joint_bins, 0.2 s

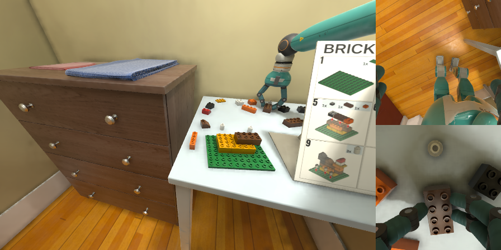R joints -2 85 -2 65 -88 73 -33, 279 -716 25, -1 0 -100, -99 -13 1, 26, tips 0 -21 145, 12 21 146, -12 23 146. L joints 109 60 -49 114 -61 111 -4, 348 131 389, 0 0 -100, 0 -100 0, 126, tips 0 75 145, 12 -74 147, -12 -74 147. Torso joints 466. Base. Head -46 32. Camera 170 -64 256, 59 -61 -53, -72 -70 0

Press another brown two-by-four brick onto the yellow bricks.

128 128 128 128 128 128 128 22 128 130 128 128 125 127 128 125 127 128 128 128 128 128 128 128 255 128 128 128 128 128 128 128 128 128 128 128 128 128 128 128
